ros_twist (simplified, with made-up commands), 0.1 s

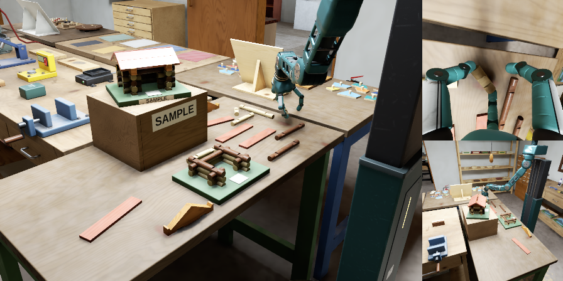R 425 -367 48, -25 -22 -94, -92 35 17, 63, tips 0 -42 152, 30 18 152, -36 21 152. Base. Camera -366 979 648, 61 -66 -44, -73 -68 1

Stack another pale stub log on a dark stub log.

twist: {linear: {x: -0.023, y: 0.120, z: 0.145}, angular: {x: 0.20, y: -0.04, z: 0.59}}
gripper: {position: 0.048}
thumb: {thumb_x: 0.000, thumb_y: 0.000, thumb_z: 0.000}
index: {index_x: 0.000, index_y: 0.000, index_z: 0.000}
middle: {middle_x: 0.000, middle_y: 0.000, middle_z: 0.000}
cmd_vel: {linear: {x: 0.000, y: 0.000}, angular: {z: 0.00}}
